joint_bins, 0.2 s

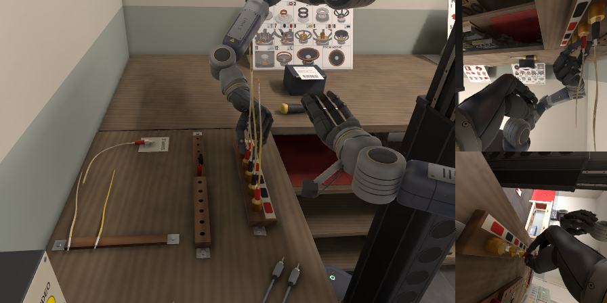R joints 65 79 -127 105 -37 50 8, 307 -90 63, 33 71 -62, -90 43 0, 0, tips 13 34 124, 17 56 125, 7 44 67, -9 40 59, -21 40 54. L joints -45 -40 11 127 97 -55 123, 199 -60 196, 34 -82 46, 48 57 66, 0, tips 15 -41 123, 22 -51 126, 4 -50 125, -12 -51 122, -27 -53 109. Torso joints 628. Base. Camera 466 542 493, -14 -82 -56, -99 15 3

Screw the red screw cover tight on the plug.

163 125 100 168 119 47 148 1 128 128 128 128 128 128 128 128 127 127 129 128 128 128 127 128 128 128 128 128 128 128 0 128 128 128 128 128 128 128 128 128 128 128 128 128 128 128 128 128 128 128
